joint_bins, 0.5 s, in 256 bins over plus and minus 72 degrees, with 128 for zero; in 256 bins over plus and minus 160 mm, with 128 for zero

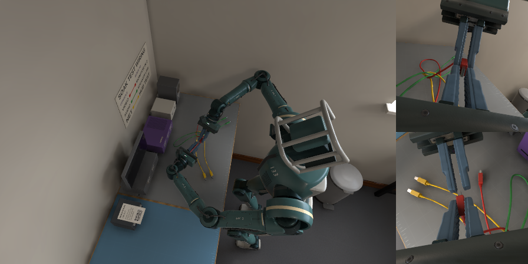R joints 95 64 -99 115 -78 47 -19, 462 -157 132, 26 57 -78, 91 -41 0, 10. L joints 67 9 -79 53 -23 70 -98, 480 -121 128, -40 -91 -6, -92 40 -1, 9. Torso joints 357. Base. Camera 373 539 1271, 9 -54 -84, -98 -21 4

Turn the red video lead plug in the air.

128 128 128 128 128 128 128 0 128 128 128 128 128 127 128 46 128 128 128 128
